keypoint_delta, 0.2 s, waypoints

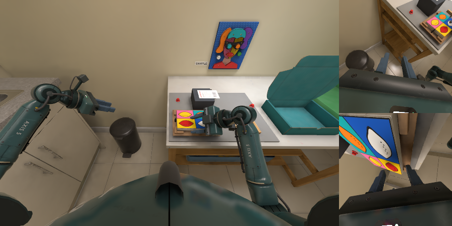R 110 429 343, -64 68 35, -1 45 -89, 56. L -272 373 402, 55 70 46, 64 0 -77, 35. Base. Head 0 46. Camera 501, 0 72 70, 100 0 0

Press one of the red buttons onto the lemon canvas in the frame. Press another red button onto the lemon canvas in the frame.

R500489484500499501500500501 L500500500 B500500500
